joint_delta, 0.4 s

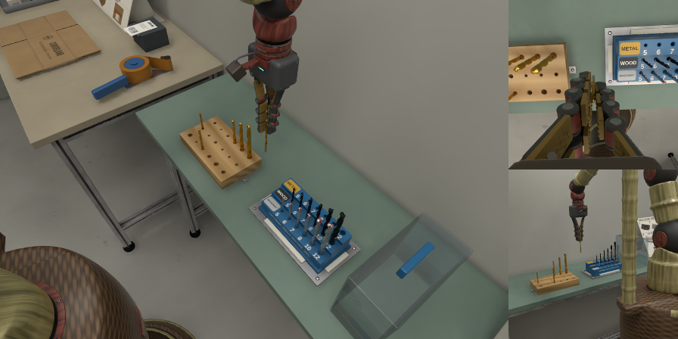R joints -19 15 22 86 1 57 5, 598 197 1091, -1 1 -100, 23 -97 -1, 3. Torso joints 261. Camera 360 -275 1576, 25 59 -77, 92 -40 -1

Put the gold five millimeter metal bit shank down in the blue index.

R582542496461494500422497
